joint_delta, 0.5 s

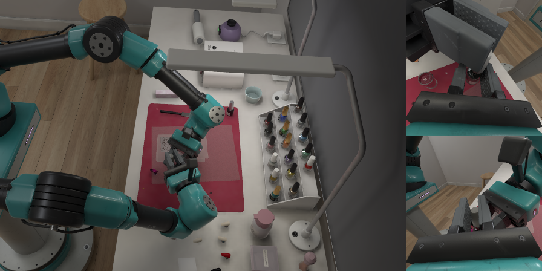R joints 3 66 79 -126 -96 38, 666 -11 178, -49 87 4, 87 49 1, 16. L joints -7 67 61 43 85 56, 667 -3 119, -47 -80 -38, -87 50 0, 27. Camera 742 -639 1136, 1 60 -80, 100 6 6

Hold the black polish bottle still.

R500500499500500500484 L500500500500500500473
